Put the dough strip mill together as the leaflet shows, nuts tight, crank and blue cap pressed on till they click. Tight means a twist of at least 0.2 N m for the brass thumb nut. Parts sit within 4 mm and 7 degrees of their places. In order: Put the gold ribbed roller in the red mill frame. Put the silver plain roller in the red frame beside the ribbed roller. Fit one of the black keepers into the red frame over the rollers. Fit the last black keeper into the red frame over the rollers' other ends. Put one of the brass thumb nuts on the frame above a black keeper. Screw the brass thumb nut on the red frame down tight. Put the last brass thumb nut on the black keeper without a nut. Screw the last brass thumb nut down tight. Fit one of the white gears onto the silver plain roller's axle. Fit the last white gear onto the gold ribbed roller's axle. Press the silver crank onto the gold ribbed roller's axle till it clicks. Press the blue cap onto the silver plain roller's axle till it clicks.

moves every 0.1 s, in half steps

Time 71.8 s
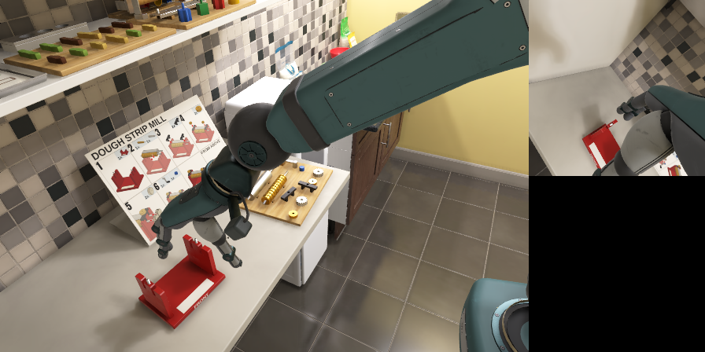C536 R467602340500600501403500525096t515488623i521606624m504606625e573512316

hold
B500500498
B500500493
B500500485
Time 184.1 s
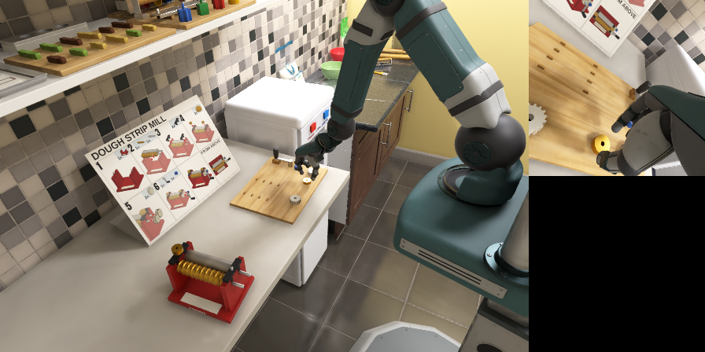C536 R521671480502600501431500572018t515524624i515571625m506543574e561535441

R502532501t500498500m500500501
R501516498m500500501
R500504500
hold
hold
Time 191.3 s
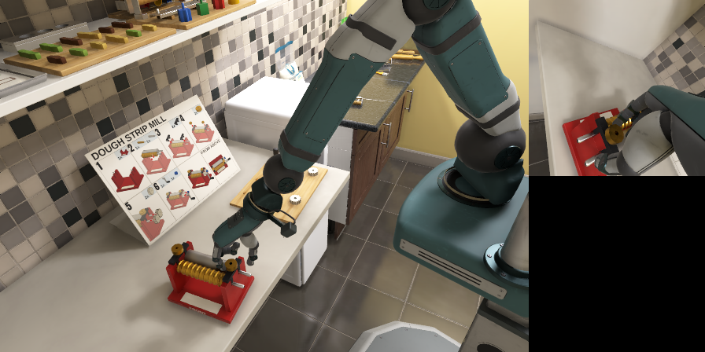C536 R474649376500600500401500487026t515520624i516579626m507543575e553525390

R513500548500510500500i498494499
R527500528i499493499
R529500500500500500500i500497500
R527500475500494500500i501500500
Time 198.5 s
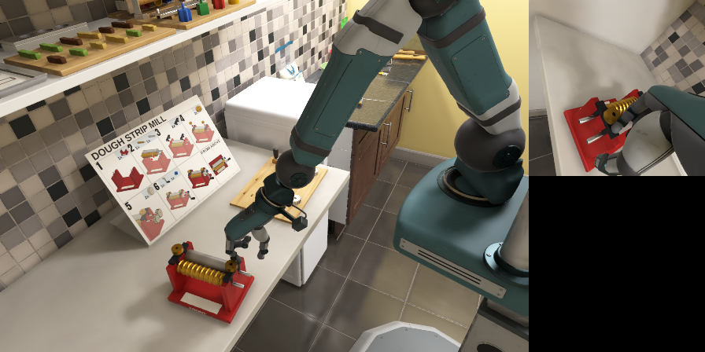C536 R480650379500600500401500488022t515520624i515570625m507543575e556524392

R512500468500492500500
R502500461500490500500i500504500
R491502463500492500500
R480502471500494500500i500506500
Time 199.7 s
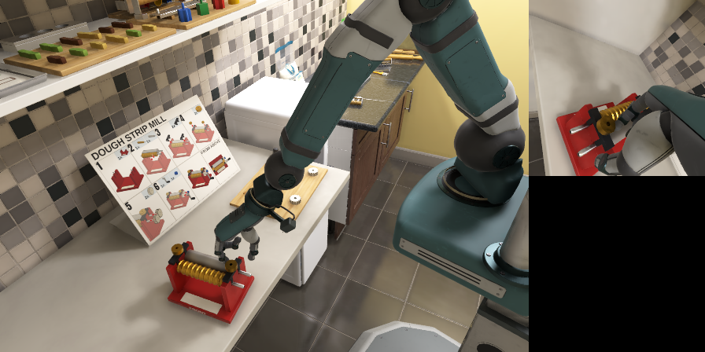C536 R475650380500600500401500490024t515520624i515574626m507543575e553525392

R524500515i500496500
R526498501500500500500
R525498487500496500500i500501500
R521500474500492500500
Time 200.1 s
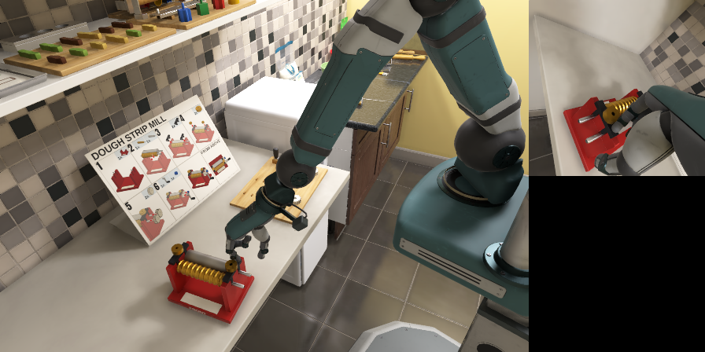C536 R480650379500600500401500488023t515520624i515572625m507543575e556524392

R510500467500492500500
R499502462501492498500i501503500
R491502463501492498500
R483502470500494500500i500505501
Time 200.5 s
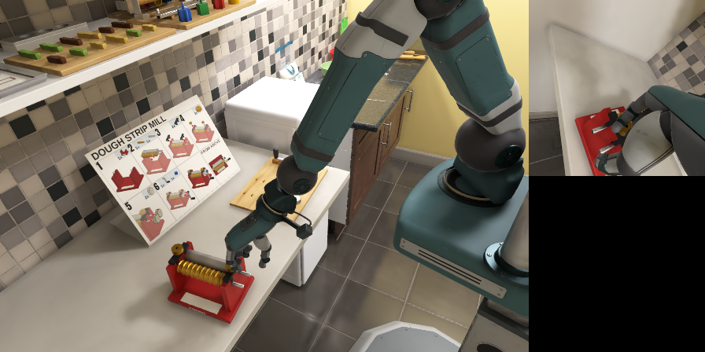C536 R480650372501600500402501483023t515520624i516572625m507543575e556524390

R476500485i500505501
R474500499500502500500i500501500
R476500515500504500500i500499500
R481500527500506500500
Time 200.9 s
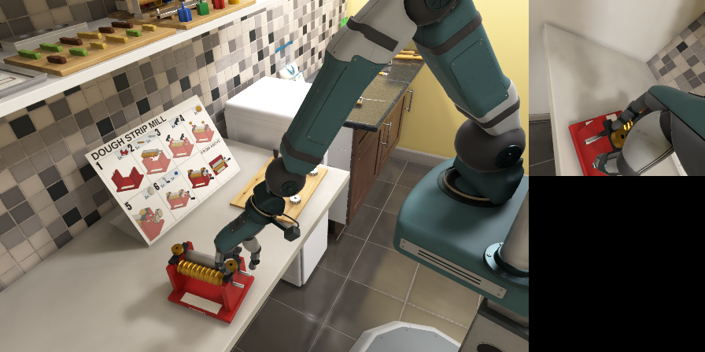C536 R475650372501600500401501484024t515520624i516574626m507543575e553526389

R489500534500508500500
R499500541500508500500i499497499
R510500540500508500500i499495499
R520500529500506500500i499494499
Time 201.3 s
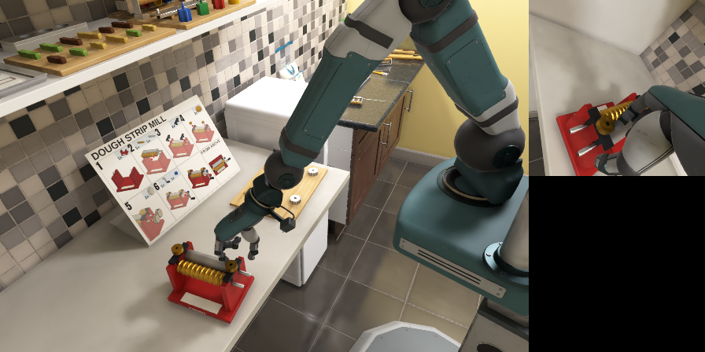C536 R475650380501600500401501490024t515520624i515574625m507543575e553525392

R525500513
R526500501500500500500i500499500
R524500487500496500500i500501500
R521500474500492500500
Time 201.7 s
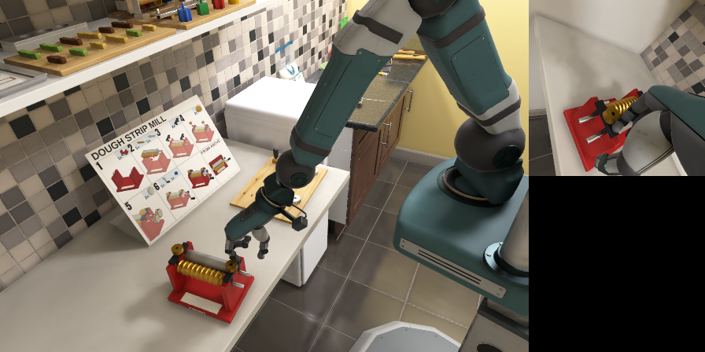C536 R480650379500600500401500488023t515520624i514572625m507543575e556524392

R511500466500492500500i501501500
R500500461500492500500
R491500463500492500500i501504501
R481502469500494500500i500505501
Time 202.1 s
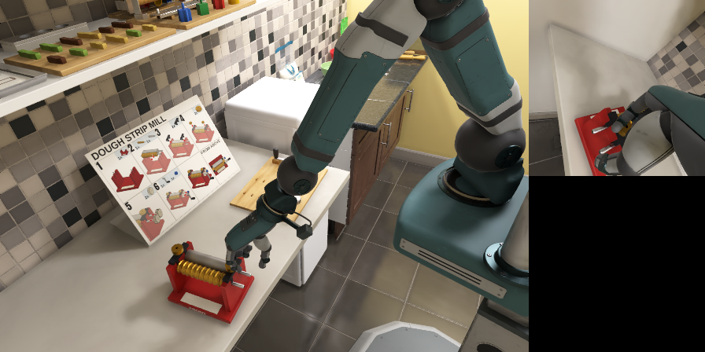C536 R480650373500600500401500483022t515520624i516570625m507543575e556524390

R476500485i500505501
R476500500i500501500
R476500515500504500500i500499500
R481500527500508500500
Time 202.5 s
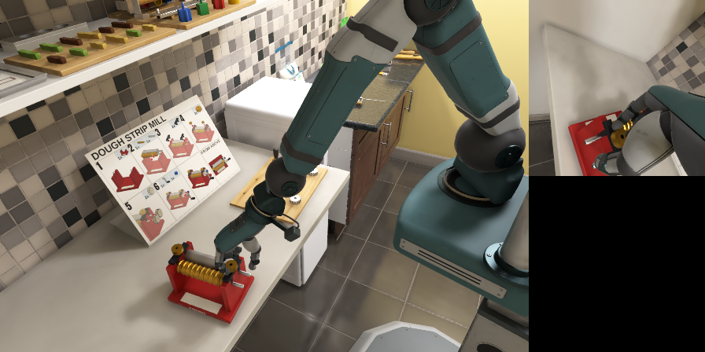C536 R474650373500600500401500484024t515520624i516574626m507543575e553526389

R489500534500508500500
R499500541500508500500
R511500544500508500500i498496499
R521500531500506500500i499494499
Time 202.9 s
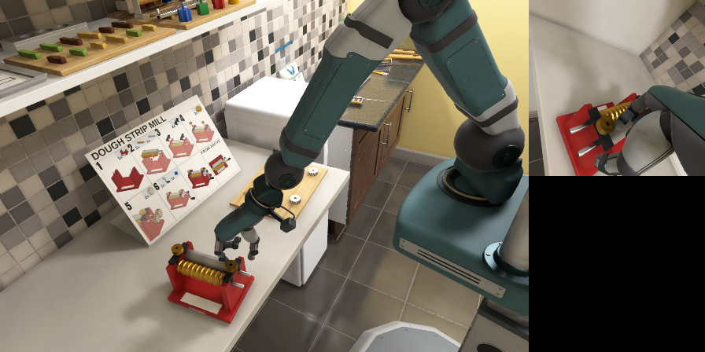C536 R475650380500600500401500489024t515520624i515574625m507543575e553525392

R524500515i499496499
R526500501i500499500
R524500487500496500500
R521500474501494498500i500501500
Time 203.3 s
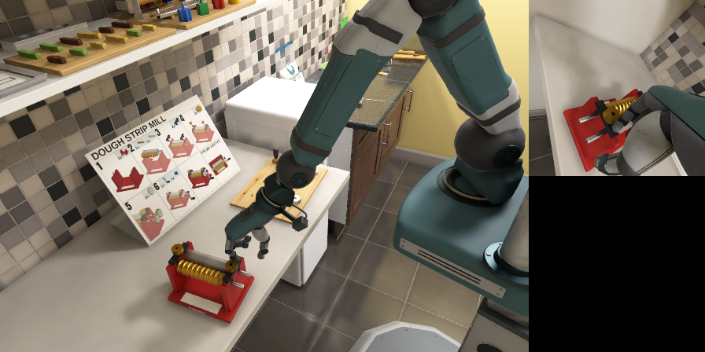C536 R480650379500600500401500488023t515520624i514572625m507543575e556524392

R511500466501492498500
R501500459500490500500i501502501
R491502461500492500500
R480502471500494500500i501505501
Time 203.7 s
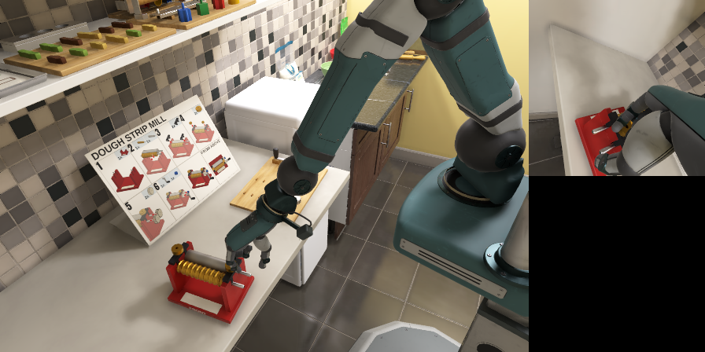C536 R480650372500600500401500483023t515520624i515572626m507543575e556524390

R475500487i500503500
R476500500500502500500i500501500
R476500513500506500500
R481500527500506500500i500499500
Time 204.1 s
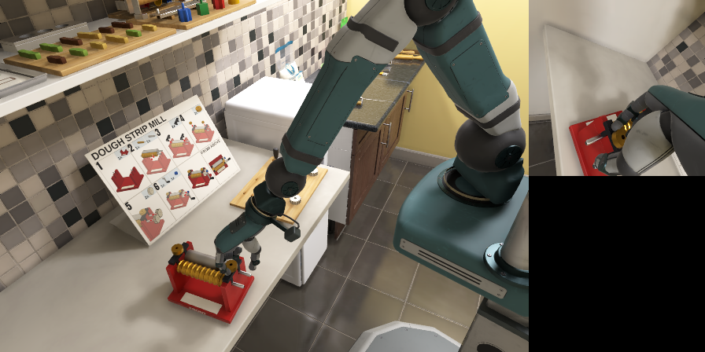C536 R474650373500600500401500484024t515520624i516574626m507543575e553526389

R486500526505498502500i499500500
R493500515513482506500
R498502505522468510500i498496499
R498504499528460515500i499496499
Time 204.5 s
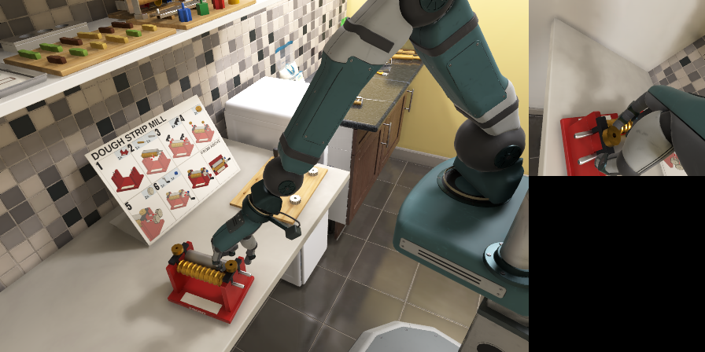C536 R472650375494599512405498468024t515520624i515575625m507543575e552526390

R497504497532456517500
R496502494535454516500i500497500
R496502494531458514500
R498502495526466514500i501500500
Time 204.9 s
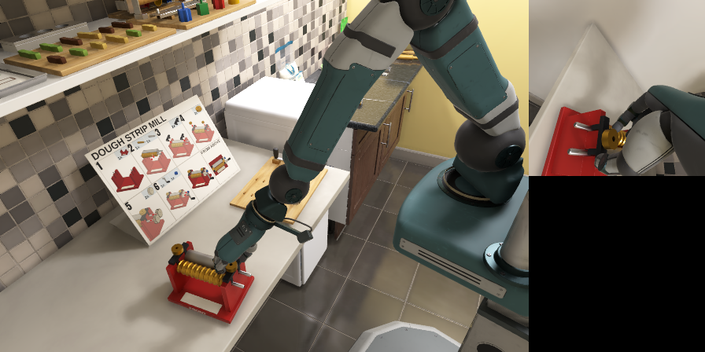C536 R471651375475592530420499439023t515520624i515572625m507543575e552527388

R500502496517478510500
R501502498507490503500i500501500
hold
hold
R501500498
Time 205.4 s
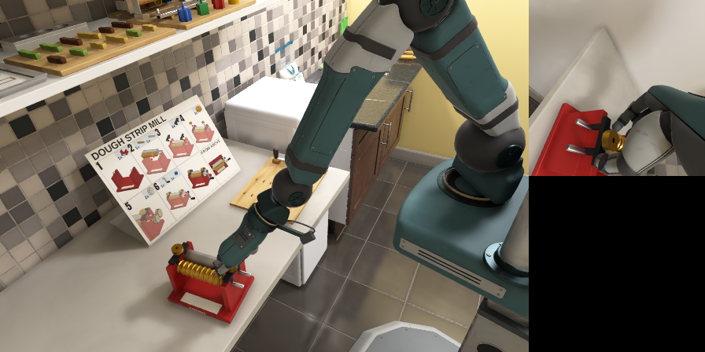C536 R471651375470589534425500434023t515520624i515573625m507543575e551527388

R502500496
R501500498
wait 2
Rt500505500i500496500
hold
